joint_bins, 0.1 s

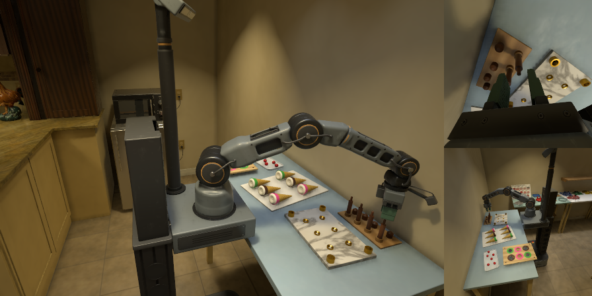R joints 22 58 56 0 66 28, 624 -225 989, 0 -1 -100, -76 -65 0, 34. Torso joints 580. Base. Camera -158 -756 1522, 29 88 -37, 95 -31 1

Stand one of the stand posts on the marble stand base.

128 128 128 128 128 128 92 128 128 128 128
